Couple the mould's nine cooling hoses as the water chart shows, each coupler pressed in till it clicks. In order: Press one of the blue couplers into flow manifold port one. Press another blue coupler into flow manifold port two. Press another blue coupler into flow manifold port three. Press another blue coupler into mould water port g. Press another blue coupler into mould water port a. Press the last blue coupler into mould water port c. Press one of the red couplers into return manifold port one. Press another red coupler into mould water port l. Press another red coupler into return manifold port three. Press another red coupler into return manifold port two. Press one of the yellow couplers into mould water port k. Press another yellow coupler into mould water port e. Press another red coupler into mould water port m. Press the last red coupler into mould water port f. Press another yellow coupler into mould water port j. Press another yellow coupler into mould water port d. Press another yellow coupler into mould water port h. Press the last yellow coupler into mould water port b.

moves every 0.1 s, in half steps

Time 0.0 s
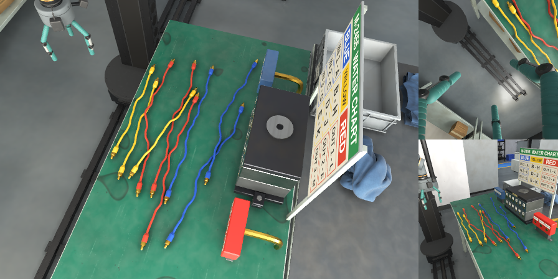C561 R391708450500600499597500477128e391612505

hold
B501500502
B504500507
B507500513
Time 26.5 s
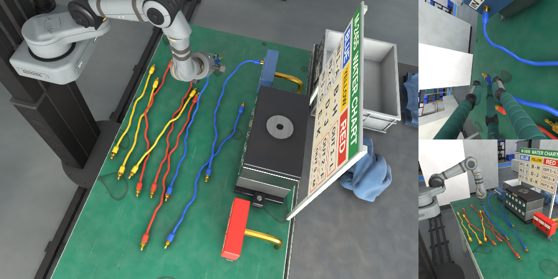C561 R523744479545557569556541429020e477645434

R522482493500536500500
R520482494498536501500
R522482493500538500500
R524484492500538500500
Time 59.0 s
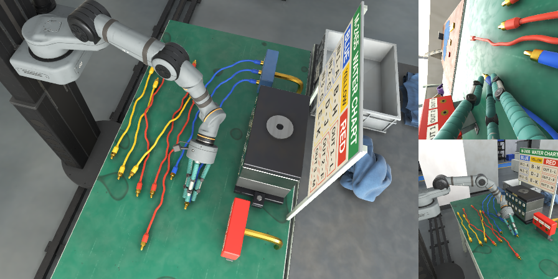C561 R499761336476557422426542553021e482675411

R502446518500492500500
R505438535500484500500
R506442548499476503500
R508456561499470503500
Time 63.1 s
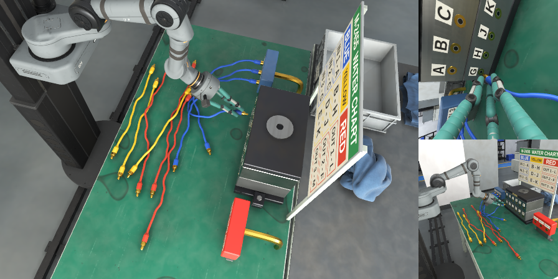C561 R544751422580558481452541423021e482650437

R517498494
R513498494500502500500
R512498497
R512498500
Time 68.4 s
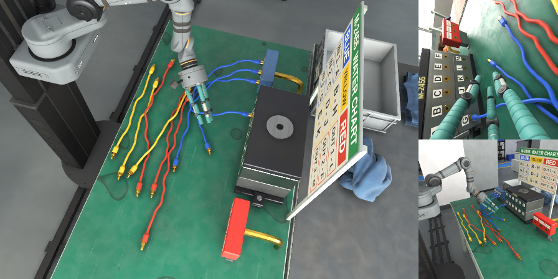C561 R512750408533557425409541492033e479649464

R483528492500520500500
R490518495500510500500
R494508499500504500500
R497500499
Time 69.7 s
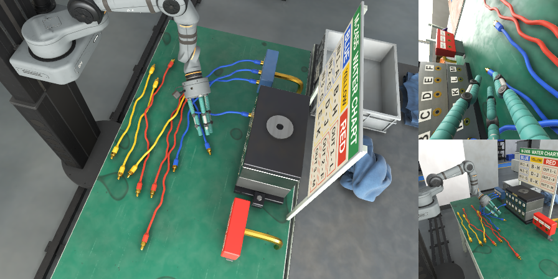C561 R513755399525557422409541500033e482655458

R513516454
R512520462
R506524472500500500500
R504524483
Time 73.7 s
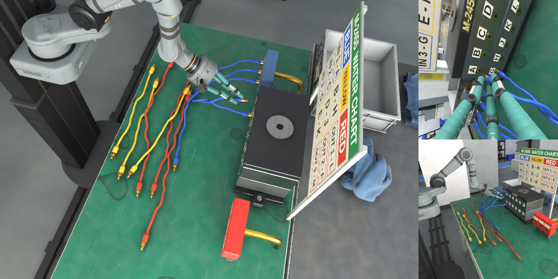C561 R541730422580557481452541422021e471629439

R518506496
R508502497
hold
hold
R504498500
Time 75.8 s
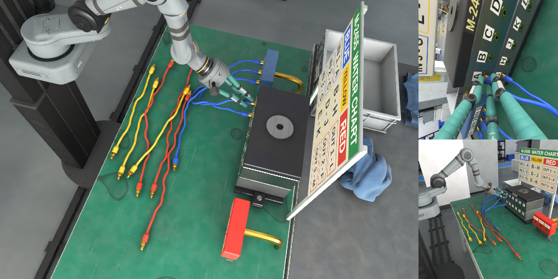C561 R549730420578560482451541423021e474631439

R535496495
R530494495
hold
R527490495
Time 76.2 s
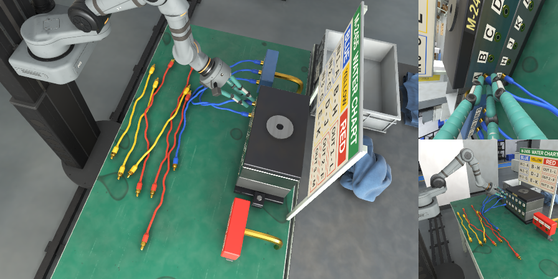C561 R550731419578561482451540423021e474631438

R527488495
R521490496
R513494499
R504494500
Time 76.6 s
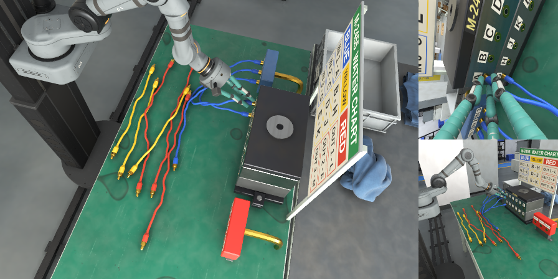C561 R550731419578560482451541423021e474631438

R498496501
R497496502
hold
hold
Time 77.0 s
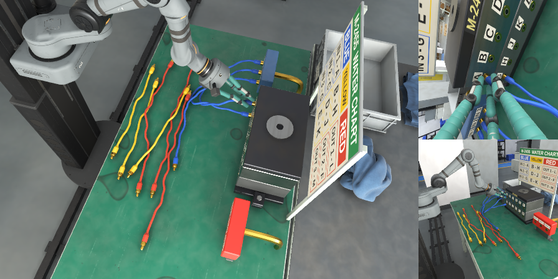C561 R550731420579558482452541422021e474632438

R497496502500500500515
hold
hold
R500502500
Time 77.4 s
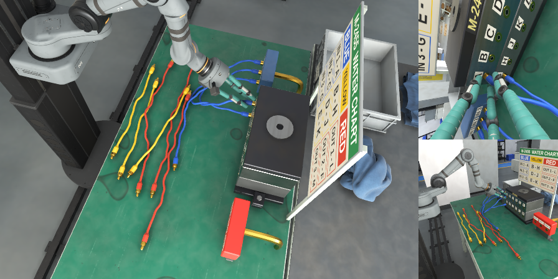C561 R550730420579558482452541422031e474631439

hold
hold
R496498500
R492492503
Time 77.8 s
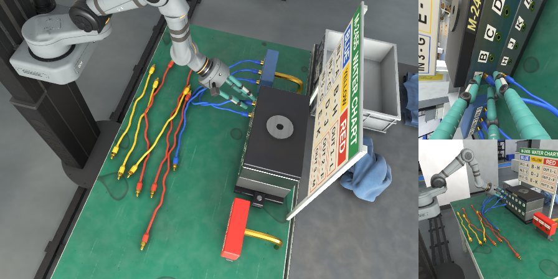C561 R550730420579558482452541422036e474631438

R486484504
R474472507
R461466506499502498500
R451462505499504498500
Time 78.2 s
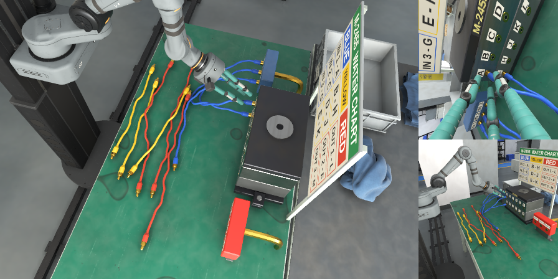C561 R544725421580557481452541423036e469626440

R446470501500512500497
R447482491500520500500
R449498482500528500500
R451510474500534500500
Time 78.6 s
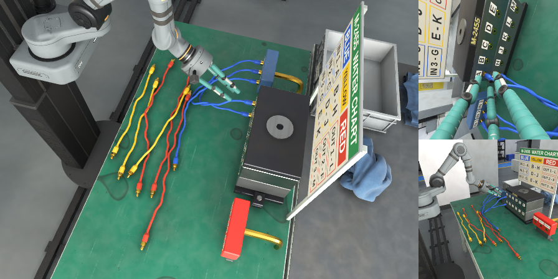C561 R533720419577557471443542430033e464621445

R453520470500538500500
R455528469498540501500
R453532470498540501500
R452534469498540501500
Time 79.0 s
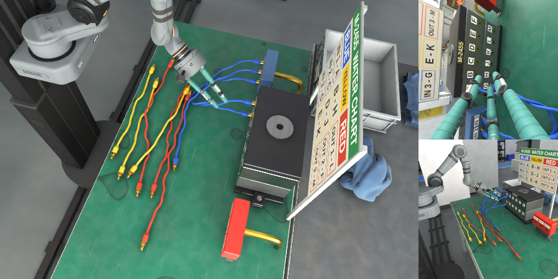C561 R523726413566557452426542448033e466625451

R453534470500540500500
R453536470500542500500
R453538470498540501500
R453538470498540501500
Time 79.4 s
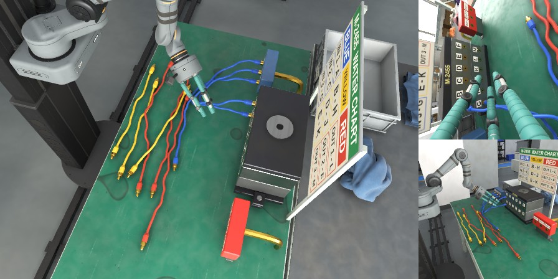C561 R513733407550557435414542471033e470632456

R453536470500540500500
R451536471500540500500
R452536473500538500500
R454536472500538500500
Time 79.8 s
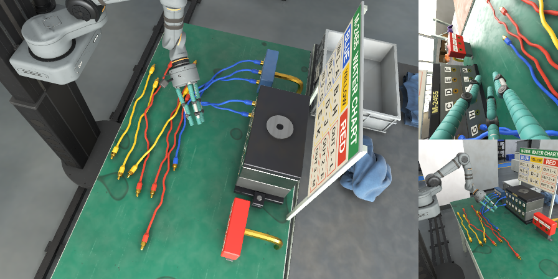C561 R503741400529557423409542497033e475640458

R453536470501538502500
R453538470501538502500
R457536473500536500500
R461532475500534500500
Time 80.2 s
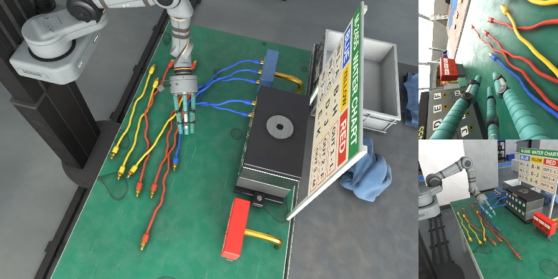C561 R493749394507557418412542522033e479648456

R468526480500526500500
R477520486500518500500
R486510492500510500500
hold
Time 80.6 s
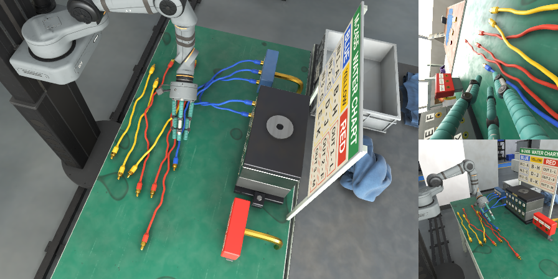C561 R488753391494557418416542535033e481653453

R500500500
hold
hold
R499502491
R497504483
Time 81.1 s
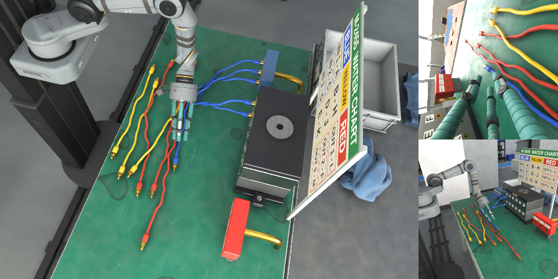C561 R488753390494557418416541535033e481653453

R495508470
R496512460
R494514449500502500500
R493514448e491514456
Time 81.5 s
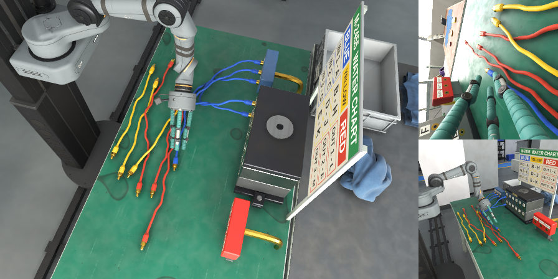C561 R486756380493557418416541536033e482655445

R494516452e495518458
R494518461e498520463
R496522472
R498526482
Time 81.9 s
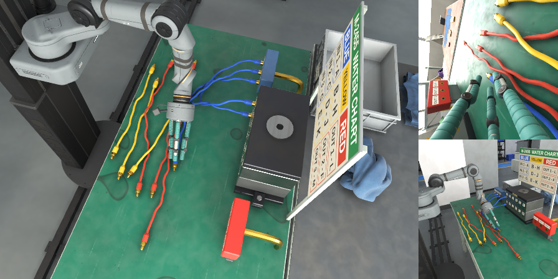C561 R485760373493557418416541536033e481660437

R500520493
R501520497
R500514500
R503514498502500499477
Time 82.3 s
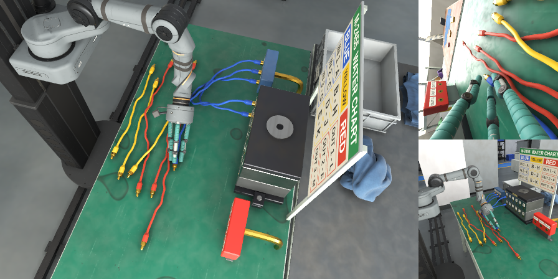C561 R485762372493557418416541536032e482663436

R506514499
R506512499
hold
hold
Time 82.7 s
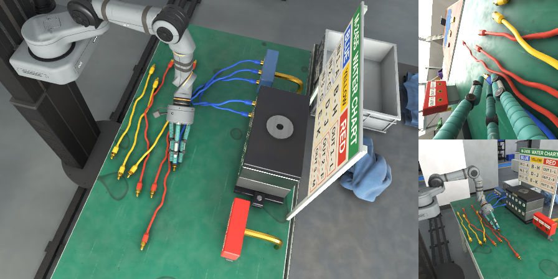C561 R485763372492556418416540536021e482663436

hold
hold
hold
hold
hold
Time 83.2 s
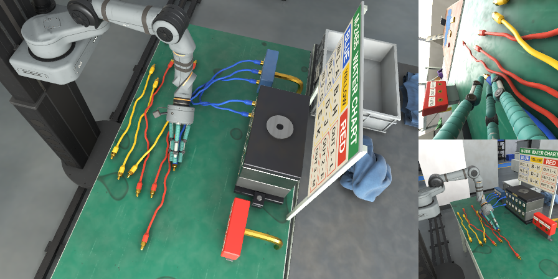C561 R485763372492556418416540536020e482663436

R504504500
R506494501502498496500
R509472504501494497500
R511452507500490500500
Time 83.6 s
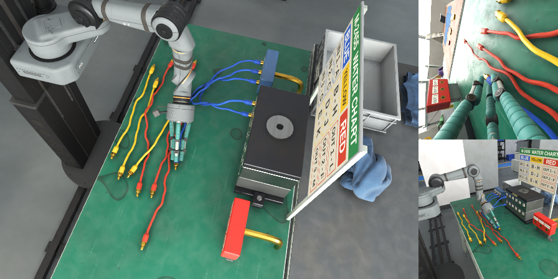C561 R486759372496557418415541533020e481660436

R517442513500482500500
R525442517500474500500
R533452519498468501500
R537462522498464501500
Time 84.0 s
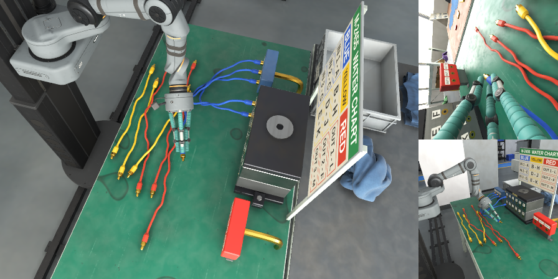C561 R492748376513557419410541515021e477648439

R534470521498464501500
R535476523500464500500
R537478522500464500500
R538478523500462500500
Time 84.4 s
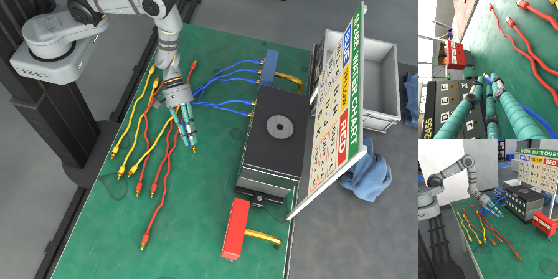C561 R500742381534557425409541490021e474642438

R538480523500462500500
R535480523502462499500
R534480521502464499500
R537478522500462500500
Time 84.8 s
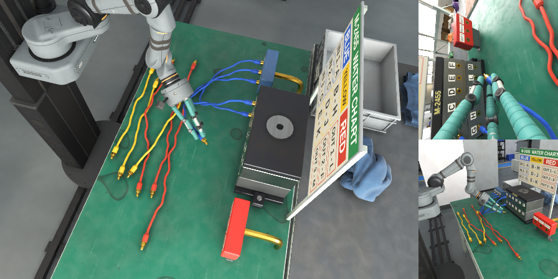C561 R508738387553557438415541466021e470637433

R537478522500462500500
R537478522502462499500
R537478522502462499500e470478471
R537478522500462500500e469480472
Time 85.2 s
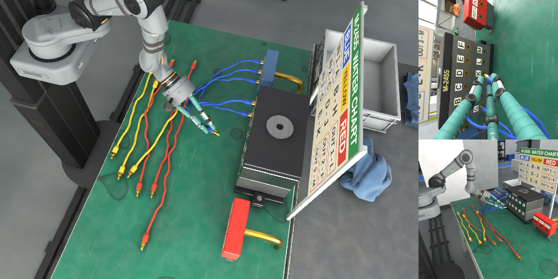C561 R516733392568557455428541444021e466632427

R536476524499462498500e473480472
R537478522500462500500e482482464
R537482517500466500500
R539486513502470499500
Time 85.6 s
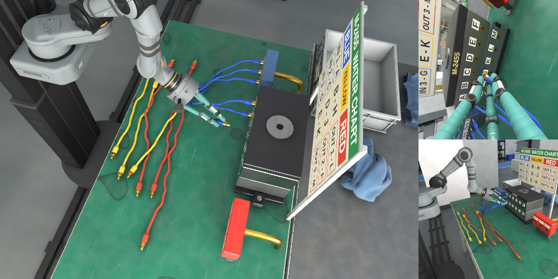C561 R524729397578557474445541427021e462628421

R540494508502476499500
R543502501500484500500
R543508494
R538512493500498500500
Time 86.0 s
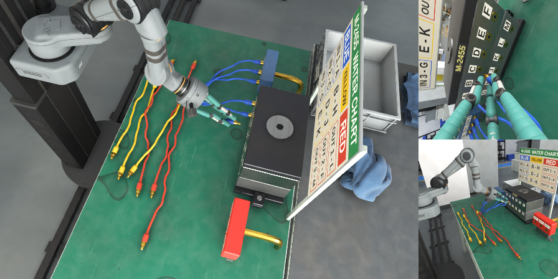C561 R533729397580557482453541422021e464629418

R526510493
R517504497
R508502497
hold
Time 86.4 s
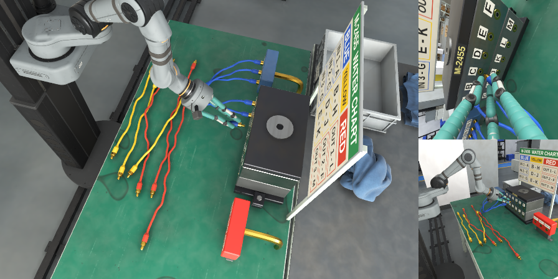C561 R536731396580557482453541422021e466631418

hold
hold
R504498500
R509498499
R515498498
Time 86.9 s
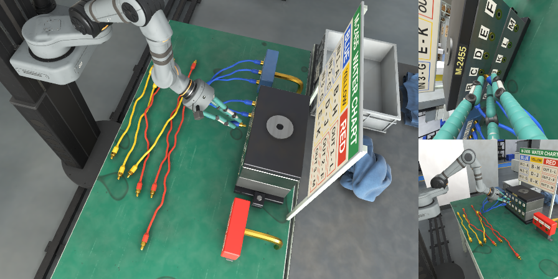C561 R538730396580557482453541422021e466631418

R518496496501500502500
R518496496
R514498496
R512500497
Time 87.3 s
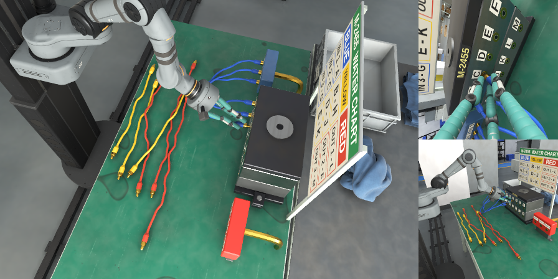C561 R541730395579558482452541422021e467631419

R511500498
R511498498
R511498498
R509498499499500498500
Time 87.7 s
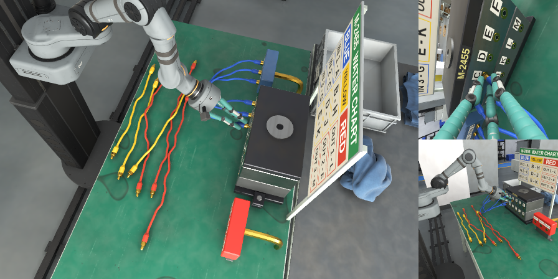C561 R542730395579559482452541423021e468631419

hold
hold
R511498498
R513498499
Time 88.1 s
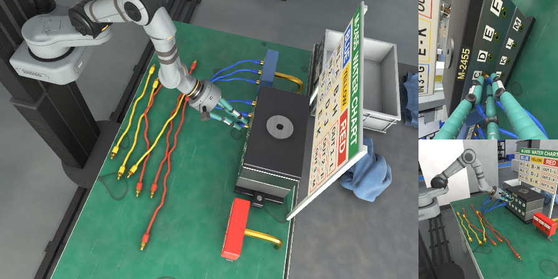C561 R542730395579558482452541423021e468631419

R517498497
R515498498
R512498497
R509500499
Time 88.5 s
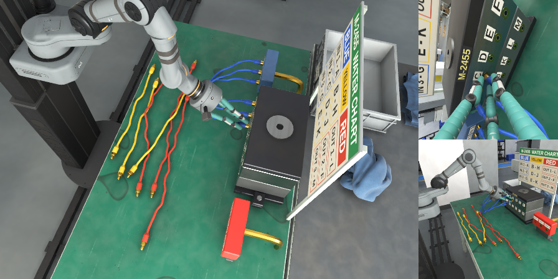C561 R543730395579559482451541423021e468631419

R504500500
R503500501
hold
hold
R503500501500500500512
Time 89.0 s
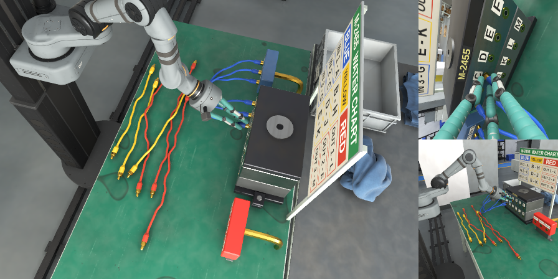C561 R543730395579558481452541423021e468631419

hold
hold
hold
hold
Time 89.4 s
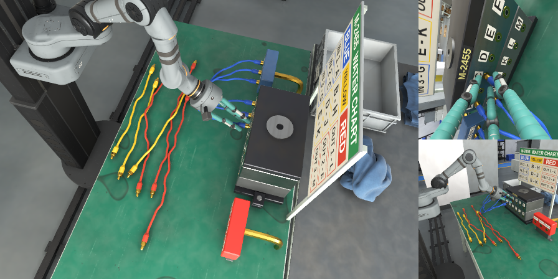C561 R543730395579558481452541423033e468631419

hold
R496498500
R492496503
R484490505
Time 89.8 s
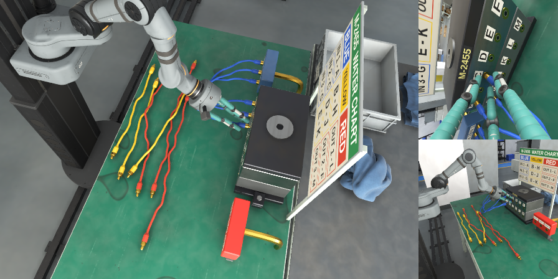C561 R542729395579558481452541423033e468631419

R474484507499500498500
R465480508
R460480508
R465484508
